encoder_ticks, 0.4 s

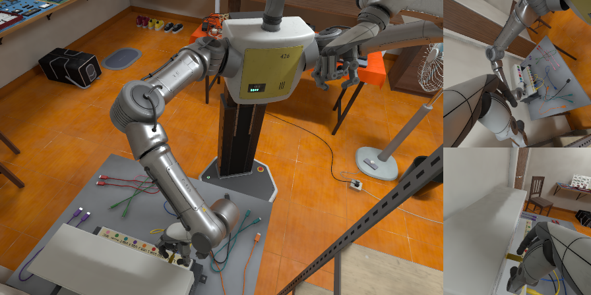R joints 90 58 -111 80 -102 88 -5, 646 -430 165, 35 -21 -91, -59 -81 -4, 14, tips 16 30 122, 17 74 123, 7 47 78, -11 43 69. L joints 107 66 -51 135 107 -65 -3, 442 30 567, 51 1 -86, 12 99 8, 17, tips 16 -28 122, 17 -74 124, 7 -47 80, -11 -43 71. Torso joints 773. Base. Camera 878 -369 923, -63 17 -76, 21 98 4
3074,2706,783,2953,889,3047,1994,14,16,30,122,17,74,123,7,47,78,-11,43,69,3271,2804,1473,3585,3271,1306,2009,17,16,-28,122,17,-74,124,7,-47,80,-11,-43,71,773,0,0,2048

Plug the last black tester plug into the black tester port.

3086,2702,794,2946,929,3096,2033,15,16,30,122,17,73,123,6,47,79,-11,44,71,3271,2804,1474,3585,3271,1306,2008,17,16,-27,122,17,-74,124,7,-47,80,-11,-44,71,773,0,0,2048
